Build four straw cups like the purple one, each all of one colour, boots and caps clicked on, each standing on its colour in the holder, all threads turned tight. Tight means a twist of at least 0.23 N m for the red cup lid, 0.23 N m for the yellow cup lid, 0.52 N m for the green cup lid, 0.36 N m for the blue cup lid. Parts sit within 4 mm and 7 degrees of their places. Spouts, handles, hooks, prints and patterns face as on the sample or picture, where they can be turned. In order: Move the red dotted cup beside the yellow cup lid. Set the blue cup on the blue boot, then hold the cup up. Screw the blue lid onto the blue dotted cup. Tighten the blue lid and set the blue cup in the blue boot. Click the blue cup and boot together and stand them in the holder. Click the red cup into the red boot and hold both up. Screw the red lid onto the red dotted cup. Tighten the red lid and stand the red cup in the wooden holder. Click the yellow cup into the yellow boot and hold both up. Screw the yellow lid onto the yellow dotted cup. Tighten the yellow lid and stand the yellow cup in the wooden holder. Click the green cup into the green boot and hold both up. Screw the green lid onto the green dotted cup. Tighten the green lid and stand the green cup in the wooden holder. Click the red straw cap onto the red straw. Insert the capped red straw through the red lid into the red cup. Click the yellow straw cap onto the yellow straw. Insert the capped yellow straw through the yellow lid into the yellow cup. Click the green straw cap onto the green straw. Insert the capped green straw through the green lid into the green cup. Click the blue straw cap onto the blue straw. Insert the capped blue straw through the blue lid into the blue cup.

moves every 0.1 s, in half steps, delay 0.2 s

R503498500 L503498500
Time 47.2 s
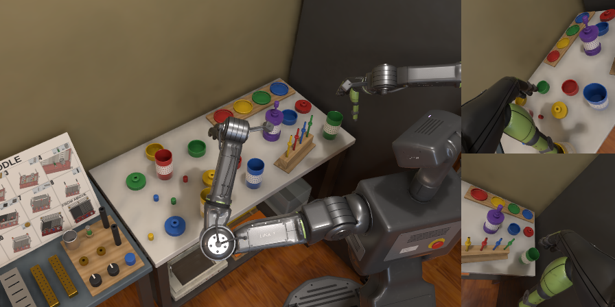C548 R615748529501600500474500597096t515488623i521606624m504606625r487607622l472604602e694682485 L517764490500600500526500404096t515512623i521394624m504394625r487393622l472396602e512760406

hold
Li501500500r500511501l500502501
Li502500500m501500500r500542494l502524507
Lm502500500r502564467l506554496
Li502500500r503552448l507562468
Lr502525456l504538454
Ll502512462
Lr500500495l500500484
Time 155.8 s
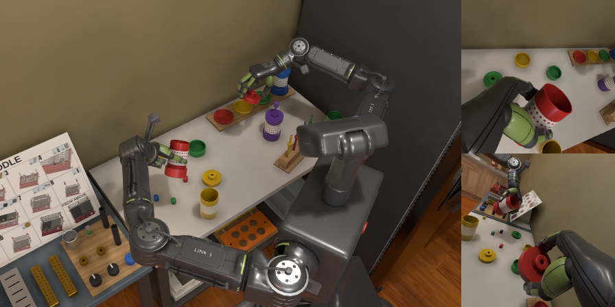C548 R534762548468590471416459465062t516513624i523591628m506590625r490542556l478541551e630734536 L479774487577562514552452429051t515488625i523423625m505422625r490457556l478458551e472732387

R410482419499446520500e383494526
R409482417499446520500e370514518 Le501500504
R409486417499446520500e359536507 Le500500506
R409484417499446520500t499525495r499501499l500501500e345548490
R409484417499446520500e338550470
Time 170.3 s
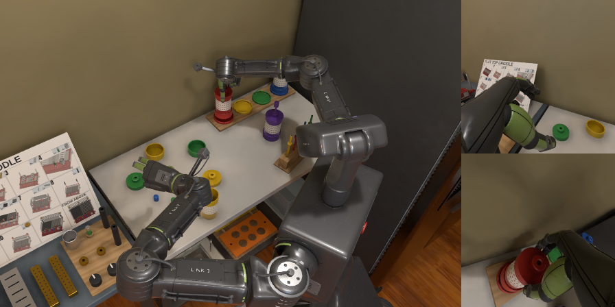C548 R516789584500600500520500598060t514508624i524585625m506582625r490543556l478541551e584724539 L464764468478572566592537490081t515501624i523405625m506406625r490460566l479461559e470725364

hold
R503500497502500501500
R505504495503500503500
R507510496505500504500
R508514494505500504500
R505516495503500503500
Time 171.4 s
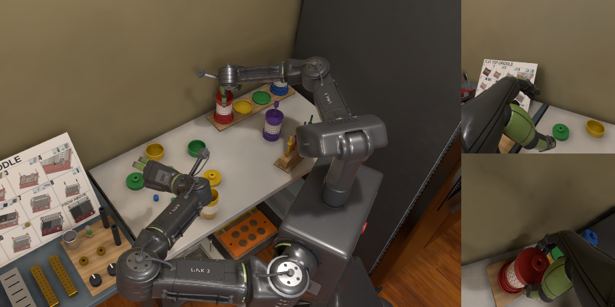C548 R517795584497600504520497598060t514508624i524584625m506582625r490543556l478541551e586727540 L465764468478572566592537490081t515501624i523405625m506406625r490460566l479461559e470725364

hold
hold
Rt502518499i499490500m501492499
R501498496500498500500t501500500i500501500m500499500
Rt500498500i500502500m500502500
R501496496500500500500t500496500i500504500m500504500
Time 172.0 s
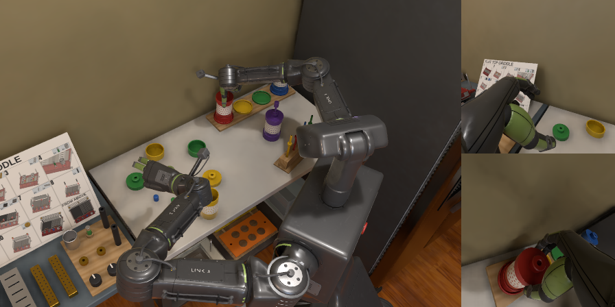C548 R517795584497600504520496598062t513507624i524585625m506583625r490543556l478541551e587727540 L465764468478572566592537490081t515501624i523405625m506406625r490460566l479461559e470725364

R500482494t500491499i500510500m500510500r500499502l500499501
R499464489500498500500t501487499i500514500m500516500r500497503l500499504
R499440473500488500500t501491500i500508500m500511500r500498506l500499503e519472499
R498426454500476500500t501497501r500499504l501499506
R495434428501460498500r500500503l501499504
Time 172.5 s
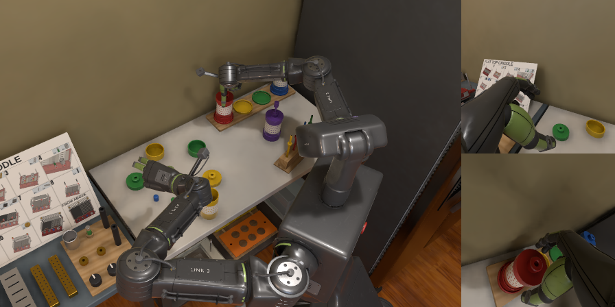C548 R517788582497600504516496599089t514494624i524599625m506598626r490540559l478540554e589724540 L464764468478572566592537490081t515501624i523405625m506406625r490460566l479461559e470725364

R492456409501450498500t501502500r500500502l501499504
R490482395501442498500r500500502l500500502
R487498390501440498500r500500502e533496501
R488508387501438498500r500500502l500500501
R487510389499438498500r500500502
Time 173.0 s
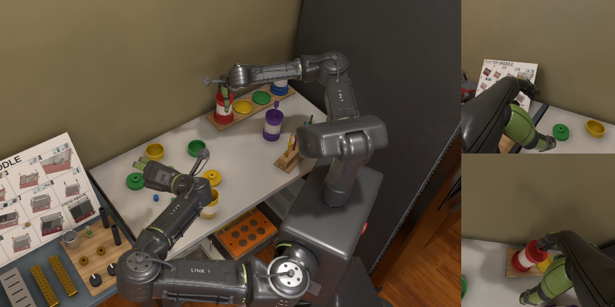C548 R514779555497600503465496593087t515496624i524598625m506598625r490540564l478539559e600721540 L465764468478572566592537490081t515501624i523405625m506406625r490460566l479461559e470725364

R490512387499438498500
R490510387499438498500
R490510387501438498500e494496498
R487510389501438498500
R487510389498438499500
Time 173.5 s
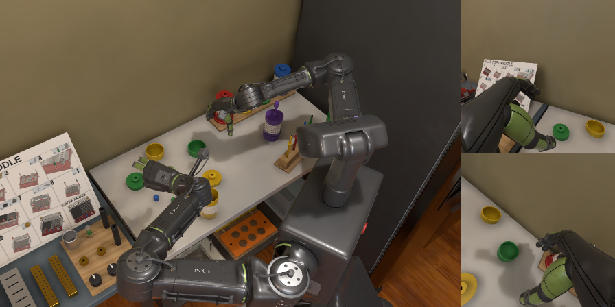C548 R511782528498600502423497563087t515495624i524598625m506598625r490540566l479539560e602722540 L465764468478572566592537490081t515501624i523405625m506406625r490460566l479461559e470725364

R487510389498438499500
R490510387499438498500e461492498
R490510387499440498500e452486495
R488512387499440498500e442486492
R489514389501440498500
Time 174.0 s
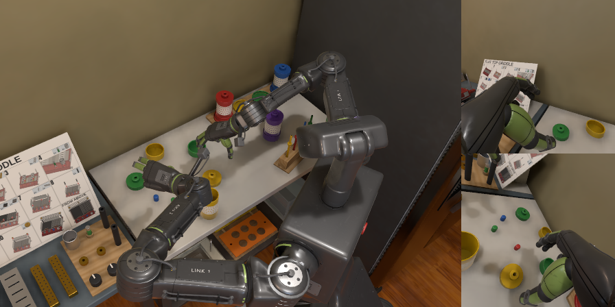C548 R508786495499600500400499505087t515495624i524598625m506598625r490540566l479539560e594720540 L465764468478572566592537490081t515501624i523405625m506406625r490460566l479461559e470725364

R490516395500442500500
R491520406498448499500
R494520432498462499500
R498518456498476499500
R500510479500490500500
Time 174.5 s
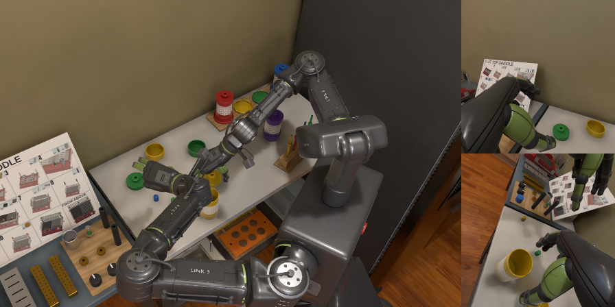C548 R505791472500600500408500460087t515496624i524598625m506598625r490540566l479539560e577719536 L464764468478572566592537490081t515501624i523405625m506406625r490460566l479461559e470725364

hold
hold
hold
hold
hold
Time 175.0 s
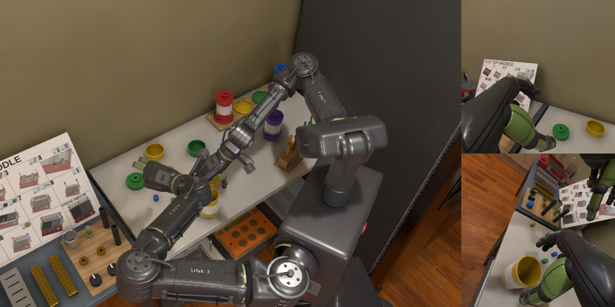C548 R505792471500600500409500458087t515495624i524598625m506598625r490540566l479539560e575720536 L465764468478572566592537490081t515501624i523405625m506406625r490460566l479461559e470725364

R502500501
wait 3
R501506498t500506500i500495500m501495500
R502516499
R502530499t500506500i500495500m500495500e492514500
R502540501t500506500i500495500m500495500e490520499
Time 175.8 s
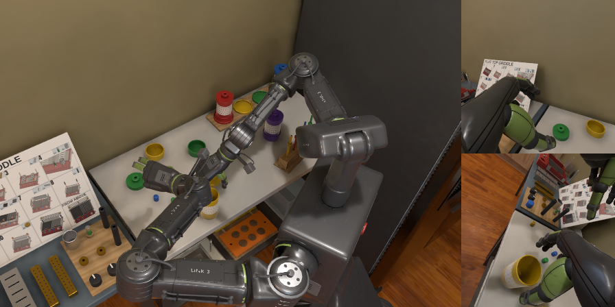C548 R505794471500600500409500458082t515499624i524595625m506596625r490540566l479539560e575721536 L464764468478572566592537490081t515501624i523405625m506406625r490460566l479461559e470725364

R502538499t500506500i500495500m500495500
R502526499t500506500i500495500m500495500
R501512498t500505500i500495500m500495500
Rt500505500i500495500m500495500
Rt500505500i500495500m500495500
